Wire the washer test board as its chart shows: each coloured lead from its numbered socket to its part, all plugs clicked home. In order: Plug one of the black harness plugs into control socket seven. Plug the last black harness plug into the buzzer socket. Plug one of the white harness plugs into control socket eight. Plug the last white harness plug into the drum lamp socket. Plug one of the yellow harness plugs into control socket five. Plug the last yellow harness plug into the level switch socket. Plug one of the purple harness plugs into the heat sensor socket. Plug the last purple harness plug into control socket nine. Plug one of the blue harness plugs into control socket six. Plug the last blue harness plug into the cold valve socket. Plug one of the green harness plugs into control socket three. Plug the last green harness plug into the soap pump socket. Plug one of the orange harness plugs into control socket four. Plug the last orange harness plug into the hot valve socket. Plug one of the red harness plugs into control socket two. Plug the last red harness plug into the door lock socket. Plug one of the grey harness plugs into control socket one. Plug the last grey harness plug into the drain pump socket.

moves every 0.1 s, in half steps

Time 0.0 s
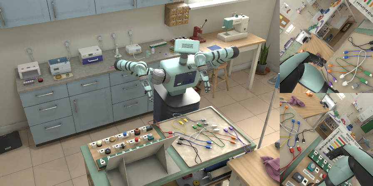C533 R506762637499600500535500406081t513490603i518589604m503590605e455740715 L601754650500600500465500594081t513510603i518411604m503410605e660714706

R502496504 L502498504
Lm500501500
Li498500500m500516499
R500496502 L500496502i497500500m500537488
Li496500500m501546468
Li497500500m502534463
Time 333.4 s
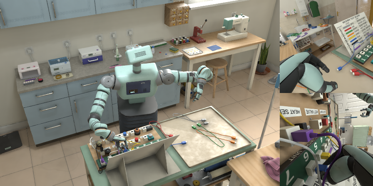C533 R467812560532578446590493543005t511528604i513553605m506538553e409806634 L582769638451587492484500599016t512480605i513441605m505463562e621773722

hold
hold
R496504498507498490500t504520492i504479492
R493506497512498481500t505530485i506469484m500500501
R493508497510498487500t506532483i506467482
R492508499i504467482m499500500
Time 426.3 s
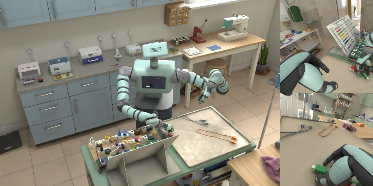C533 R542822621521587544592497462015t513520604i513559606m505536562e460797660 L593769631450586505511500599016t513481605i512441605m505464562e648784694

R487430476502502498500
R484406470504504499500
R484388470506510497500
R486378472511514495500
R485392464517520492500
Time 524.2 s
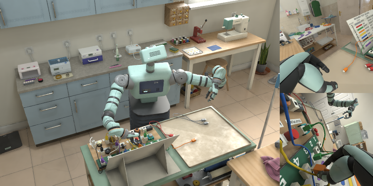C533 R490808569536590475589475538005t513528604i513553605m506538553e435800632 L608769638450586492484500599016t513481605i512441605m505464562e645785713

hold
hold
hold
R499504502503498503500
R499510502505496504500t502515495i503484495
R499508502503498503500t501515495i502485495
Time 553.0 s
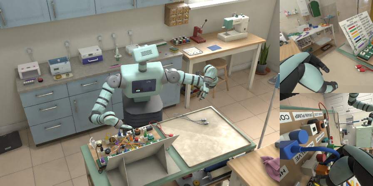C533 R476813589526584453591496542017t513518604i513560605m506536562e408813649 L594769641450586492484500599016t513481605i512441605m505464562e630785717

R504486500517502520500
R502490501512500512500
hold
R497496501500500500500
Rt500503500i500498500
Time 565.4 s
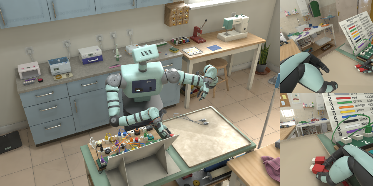C533 R543826611575562478473498404006t514525604i514550605m505537559e445821647 L594769641450586492484500599016t513481605i512441605m505464562e631785716

R499478502m500500497
R497468503t500510497i501491497
R498466504t500506498i500494498m500500498
R497468501t500505499i500495499m500500498e508488492
R497480501e503490493
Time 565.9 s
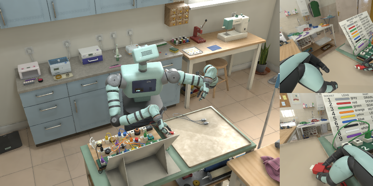C533 R543819611575562478473498404007t513524604i513551605m505537555e447820646 L594769641450586492484500599016t513481605i512441605m505464562e631784716

hold
hold
hold
R499470502t501509497i501492497
R497440501500498500500m500500499
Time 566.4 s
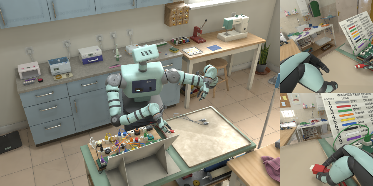C533 R543816611575562478473498404007t513525604i513551606m505537555e448819646 L594769641450586492484500599016t513481605i512441605m505464562e631785716

R496416498500496504500t501511497i501490497e521468476
R495398496501492507500m500500499e525452467
R494384493500484511500t501510498e526438463
R493378491500476515500i502490497m500500499e523424460
R492378488500470520500e519408456
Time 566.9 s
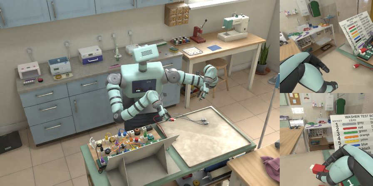C533 R542785609571570490488497401006t513525604i513551606m505537553e454805637 L594769641450586492484500599016t513481605i512441605m505464562e631784717

R491382485497466523500
R491394485494462526500
R491406490494460526500
R492420492492460525500
R493432495488460523500
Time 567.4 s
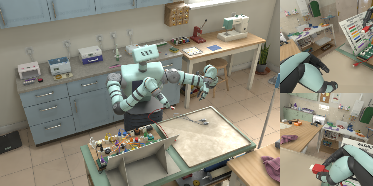C533 R540761606551585507526492404006t513525604i514551606m505537553e457779629 L594769641450586492484500599016t513481605i512441605m505464562e631785717

R493442495486460522500
R494450498484458522500
R496456498483458521500t502511497i501489496
R496460500479460519500t502513496i502487495
R495464502478460517500t502515495i502485495
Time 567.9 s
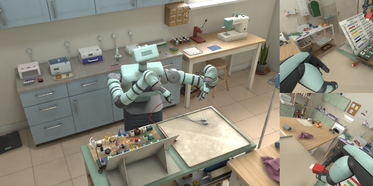C533 R539749605529595508563487424006t514525605i513550605m505537553e460765629 L594769641450586492484500599016t513481605i512441605m505464562e631785717

R495468502476460516500t502517494i503484494e521478507
R493474501475458513500t502519493i503482493
R491482501476458511500t502520492i503480491
R488490497474458511500i502479491
R485498494473458508500
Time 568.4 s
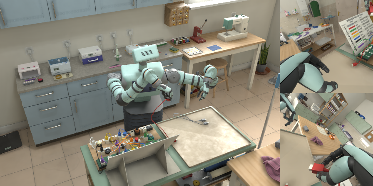C533 R537745604517598494589482459005t514526604i517551606m505537553e463761630 L594769641450586492484500599016t513481605i512441605m505464562e631784716

R479510489472458505500
R475526483472458504500t503517494i500482492
R467548475473456502500t502511497i498488495
R459568468472458499500t503509498i498490496e483578499
R455584462477464499500t503510497i498489496e481588505
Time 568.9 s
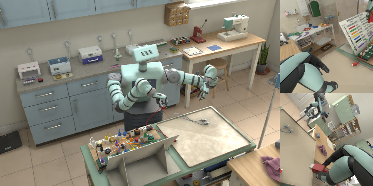C533 R529758596522595476598478502006t515525604i514551605m505537553e459774629 L594769641450586492484500599016t513481605i512441605m505464562e631785717

R454594459481470499500t502513496i501488496e477586508
R456600460484474497500t500511497i501490497e477582514
R458602461486478498500t499510497i501491497e480574517
R459602463488482497500e483568521
R461604464490482498500e486562522
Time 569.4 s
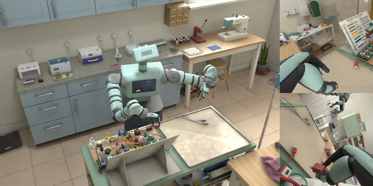C533 R519784585530590469594477525006t516526604i513551605m505537553e452797633 L594769641450586492484500599016t513481605i512441605m505464562e630785717

R467598471490484498500
R474592478492488499500t500510497i502489497
R484574487496494498500i502490497e479530513
R491554496498498499500t499509498e481520509
R494526500
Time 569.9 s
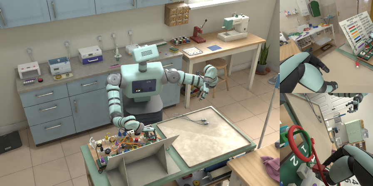C533 R513808579535588468591477535006t515525604i513551606m505537553e448808638 L594769641450586492484500599016t513481605i512441605m505464562e631785717

R497506501t498509498i501489497
hold
hold
R497494503488492503500
R495494502477486508500
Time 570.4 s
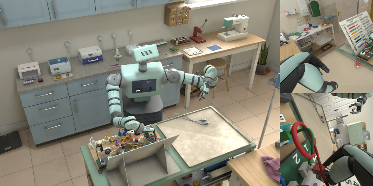C533 R513808579535587465590480538006t513525605i513551606m505537553e448809638 L594769641450586492484500599016t513481605i512441605m505464562e630785717

R495494502474486511500
R495494502472486510500
R494500504475492509500
R496506505477498508500t500509498
R500508506480500507500
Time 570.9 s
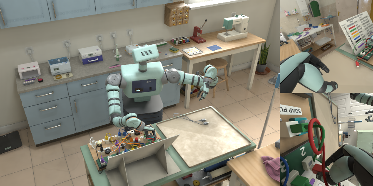C533 R513809579530579446587500549007t513525605i513551606m505537553e446811639 L594769641450586492484500599016t513481605i512441605m505464562e630785717

R501506509485500505500
R501502513492500503500
R505498515
R506498518
R506498518
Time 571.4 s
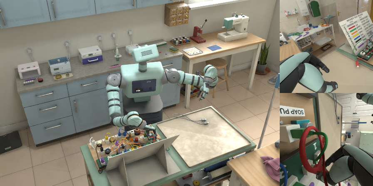C533 R514810582529576442587504549007t513525605i513550606m505537553e446814642 L594769641450586492484500599016t513481605i512441605m505464562e631785717

R506496518
R506496516
R503496512e493498497
R500496506501498498500e485494494
R494494493506498496500
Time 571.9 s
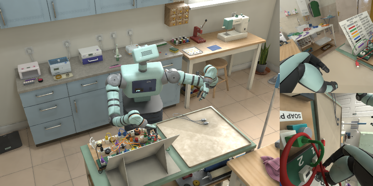C533 R515809584530577443587503549007t513525605i513550606m505537553e445814642 L594769641450586492484500599016t513481605i512441605m505464562e631785717

R489492480513500495500
R487492479523500492500
R489492485528500490500
R491492485528500490500
R490494487528500490500
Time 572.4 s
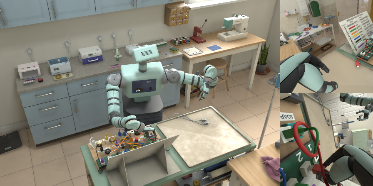C533 R514809580535584460586487549007t513525605i513550606m505537553e445808637 L594769641450586492484500599016t513481605i512441605m505464562e631785717

R492496492518502494500
hold
hold
hold
hold
hold
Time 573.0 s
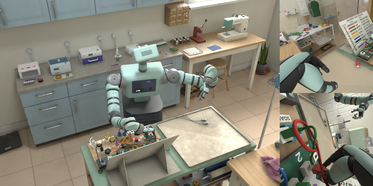C533 R513809579537587466586482547007t513525605i513550606m505537553e445806636 L594769641450586492484500599016t513481605i512441605m505464562e631785717

R497498503
hold
hold
R497498503500506494500m500500501
R496500505502510490500t500509498i501491498
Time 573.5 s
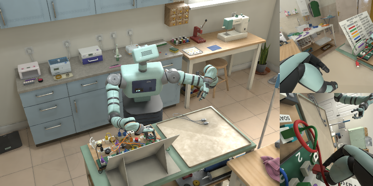C533 R513809579538586465587480545007t513525605i513550606m505537553e445807637 L594769641450586492484500599016t513481605i512441605m505464562e630785717

R498502504501508492500t500508498
R499506502m500500501
R497502501t501509498
R494498500m500500501
R492498499499500502500
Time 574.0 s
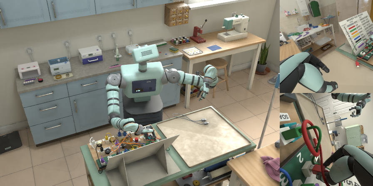C533 R513810579539585465588477542006t513525605i513551606m505537554e444810639 L594769641450586492484500599016t513481605i512441605m505464562e631785717

R496498498498500506500t500509498m500500501
R504498502494498515500
R507498503489496521500
R508498501491498516500
R504498502494500508500
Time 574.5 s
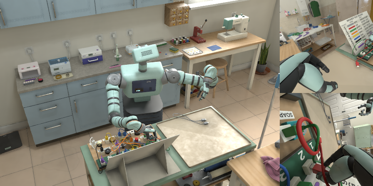C533 R514810579529587460589490544006t513525605i513551607m505537555e445806637 L594769641450586492484500599016t513481605i512441605m505464562e631785717

R498498504491500501500
R496500509487500495500
R493502512482500490500
R493504512481500490500t501510497i502489496
R493506510482500492500t501511497i502487496m500500499
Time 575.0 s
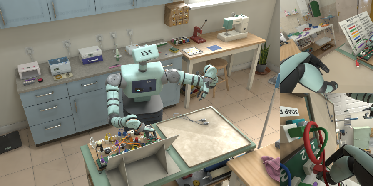C533 R513811580532581450589492545006t512525605i513551607m505537555e443813641 L594769641450586492484500599016t513481605i512441605m505464562e631785717

R493506510483500493500t501512497i502486496
R495504507t501514496i502485495m500500498
R497502503496500498500t502515496i503484494
Ri503483494m500501499
hold
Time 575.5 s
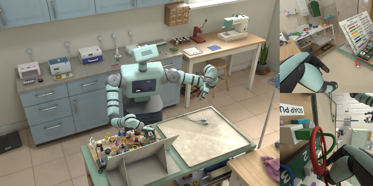C533 R513811581535574442589493546006t512526605i513551606m505538553e442817644 L594769641450586492484500599016t513481605i512441605m505464562e630785716

R498502499503500499500t503519494i504480492
R496504498508500492500t504529488i506471485m500500501e509506504
R495508496510500487500t505535482i508464479
R495508496
R494508498503500497500t506535482m500500499
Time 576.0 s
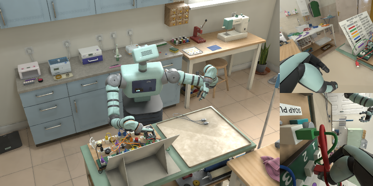C533 R513812581540574446588486545004t510527604i513551606m505538554e443818644 L594769642450586491484500599016t513481605i512441605m505464562e631785716

R496510498i508464478
R496512498
R498512499
R498512499
R499514497
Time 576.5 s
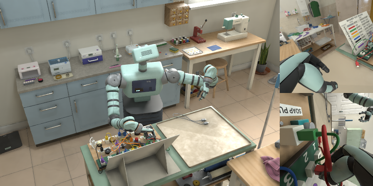C533 R513812581541574446588484545004t509529604i513552607m505538553e443819645 L594769642450586491484500599016t513481605i512441605m505464562e631785716

R498516495
R497516492
R495516491
R494516493
R492516494
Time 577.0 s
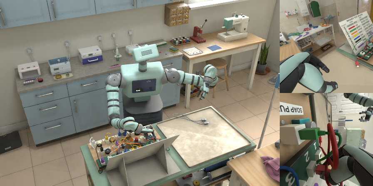C533 R513813581541574446588484545002t507531603i512553607m505538553e443819645 L594769642450586491484500599016t513481605i512441605m505464562e631785716

R493516495
R494518498
hold
R496516494
hold
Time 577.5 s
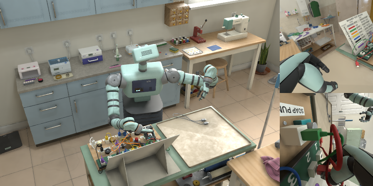C533 R513814581541574446588484545002t506531602i512554607m505538553e443819645 L594769642450586491484500599016t513481605i512441605m505464562e631785716

R496514494
hold
hold
R496506498t510527487i507463480m500500501
R497498501t508513496i504479491m500500503
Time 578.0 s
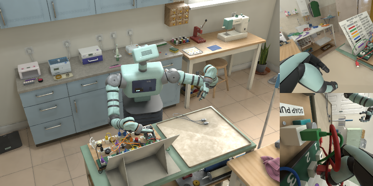C533 R513813581541574446588484545002t506531603i513553607m505538553e443819645 L594769642450586491484500599016t513481605i512441605m505464562e631785716

R497500501t507495501i501498498m500497506
R497500501501500503500t506489502i499506499m500499508
R500494500509502515500t506489501i499506498
R504486500517502527500t504491501i499506499
R507484499520502530500t501496500i500502500m500500502
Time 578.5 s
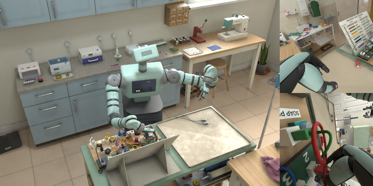C533 R513813581531581451590491543016t514519604i513559605m505537562e443814641 L594769641450586492484500599016t513481605i512441605m505464562e631785716

R505486498519504527500t499500500
R501490498512504518500
hold
hold
Rt500503500i500497500
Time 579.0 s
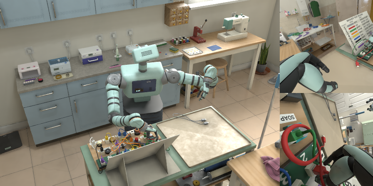C533 R514811580519589458591500541016t513519605i513560605m506536563e445806636 L594769641450586492484500599016t513481605i512441605m505464562e631785717

Rt500505500i500495500
Rt500505500i500495500
Rt500505500i500495500
Rt500504500i500495500
Rt500504500i500495500
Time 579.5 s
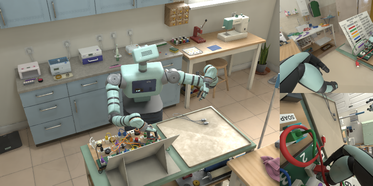C533 R514811580519589458591500541007t513525605i513553606m506536563e445806636 L594769641450586492484500599016t513481605i512441605m505464562e631785717

Rt500503499i500496499
Rt501509497i502491497m500500498
Rt501515495i502485494m500500497
Rt502516495i503484494
Rt501516495i503484494m500500497
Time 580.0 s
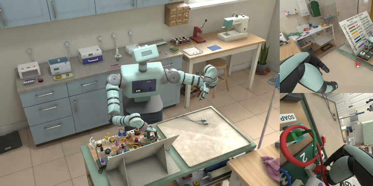C533 R514811580519589458591500541005t513526604i513551605m506536560e445806636 L594769641450586492484500599016t513481605i512441605m505464562e631785717

hold
Rm500500497
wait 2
R495506502498498490500t503524490i504476489m500500497
R491514501496496483500t504532484i506469483
R489514500497498488500t504532484i506469482
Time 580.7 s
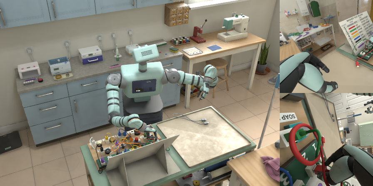C533 R513812580525587457591495542004t512527604i513551605m506537555e444809638 L594769642450586491484500599016t513481605i512441605m505464562e631785717

R493514497t505532484i507468482m500501498
R494514498
R496516500
R497516501
R500514500
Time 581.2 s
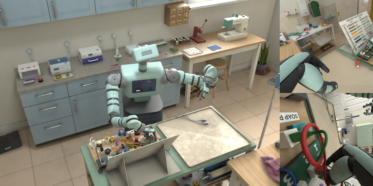C533 R513813581527586456590493542004t511528604i513552605m506538553e444811639 L594769642450586491484500599016t513481605i512441605m505464562e631785716

R501510498
R500510496
R499510493
R497512492
R494512493
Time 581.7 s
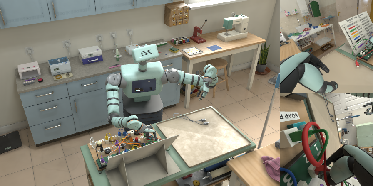C533 R513814581527586456590493542004t511528604i513552605m506538553e444810639 L594769642450586491484500599016t513481605i512441605m505464562e630785716

R492514494
R493514497
R494514498
R496516498
R498516499
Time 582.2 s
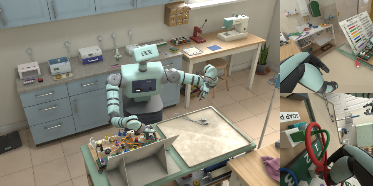C533 R513814581527586456590493542003t510529603i513552605m506538553e443811639 L594769642450586491484500599016t513481605i512441605m505464562e631785716

R499514497
R498514495
hold
R498514495
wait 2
R498504499t506525489i506472486e508500501
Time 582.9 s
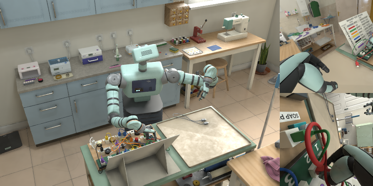C533 R513814581527586456590493542003t510529603i513552605m506538553e444811639 L594769642450586491484500599016t513481605i512441605m505464562e630785716

R497496501t505519493i504477491e508498501
R497492501t504515495i503481493
R497492503t503512497i502484495
R497492503500498500500t502511497i502486496
Rt502510497i502488496
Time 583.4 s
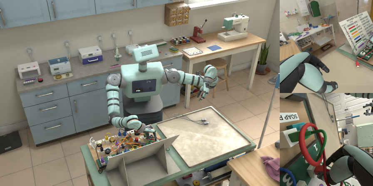C533 R513813581527586457590493543005t512527604i513553606m506538553e444810639 L594769641450586492484500599016t513481605i512441605m505464562e631784717

R497494503500500500500t502509498i502488497
Rt502508498i502489497
Ri501490497
Rt501505499i501494498m500500502
Rt501498500i500501499m500499506
Rt501494500i500506499m500500506
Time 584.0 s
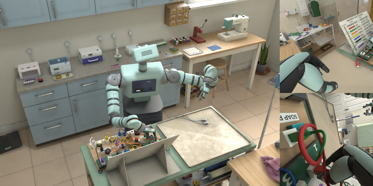C533 R513813581527586457590493543006t512526605i513553606m506537554e444810639 L594769641450586492484500599016t513481605i512441605m505464562e630784717

Rt500493499i499506499m500500504
Rt500494500i499505500
Rt500497500i500502500m499500502
hold
R499498502m500500502
hold
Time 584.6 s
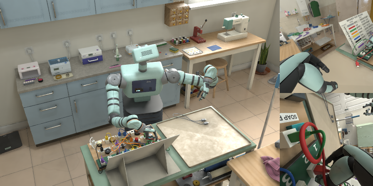C533 R513813581527586457590493543016t513519604i513559605m505537561e444810639 L594769641450586492484500599016t513481605i512441605m505464562e630785717

R496494505m500500501
R492474514m500500501
R487450525502502501500
R487424540507506503500
R490404550513510505500
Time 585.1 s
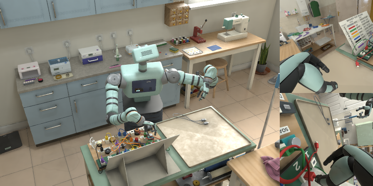C533 R511803586525587458591494540016t513519604i513559605m505537562e441806637 L594769641450586492484500599016t513481605i512441605m505464562e630785717

R498394556522516509500
R508392558530522511500e499412462
R519404552537526511500
R528422542541530511500
R533446529544532510500
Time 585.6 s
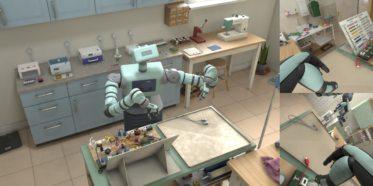C533 R516776601507599485599495514016t513519604i513559605m505537562e440783628 L594769641450586492484500599016t513481605i512441605m505464562e631785717

R535466519545532506500
R537482509544530503500
R540496504543530501500
R540512497543530496500
R540528489542530494500
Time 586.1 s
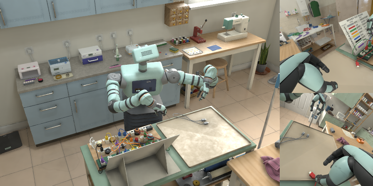C533 R527776603506596527599498484016t513519604i513559605m505537562e449773627 L594769641450586492484500599016t513481605i512441605m505464562e631785717

R539554475540530493500
R538578462538528492500
R535598454530522491500
R528610453521518491500
R523610466516514494500
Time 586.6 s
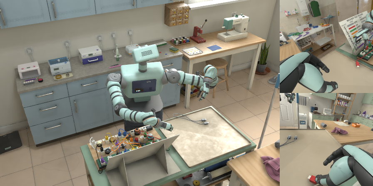C533 R538800593520583552593501463017t513519604i513559605m505537562e459782630 L594769641450586492484500599016t513481605i512441605m505464562e631784717

R517602479510510496500
R511582494503506497500
R508560508499504497500
R503532508
hold
